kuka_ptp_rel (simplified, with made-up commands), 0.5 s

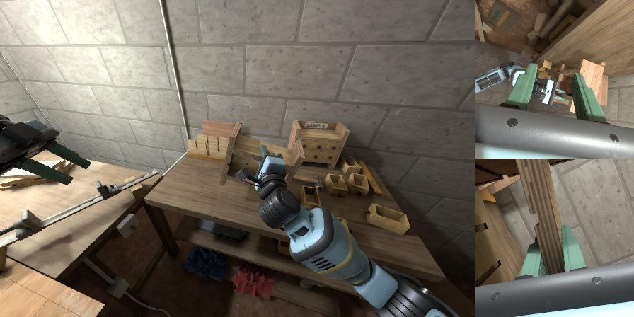R joints 69 17 -51 109 149 61 -17, 643 -66 1055, 99 9 9, -7 -22 97, 18. L joints 84 65 -24 90 118 -105 -54, 472 378 1106, 5 -70 -71, 100 7 1, 44. Torso joints 408. Base. Head 1 35. Camera 202 2 1331, 82 2 -57, 3 -100 0

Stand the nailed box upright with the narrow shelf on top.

R: PTP_REL {A1 2.28, A2 -3.32, A3 -4.27, A4 -4.68, A5 -0.14, A6 7.57, A7 -8.76}
R: GRIP(0.0)
L: PTP_REL {A1 0.00, A2 0.00, A3 0.00, A4 0.07, A5 0.00, A6 0.03, A7 0.06}
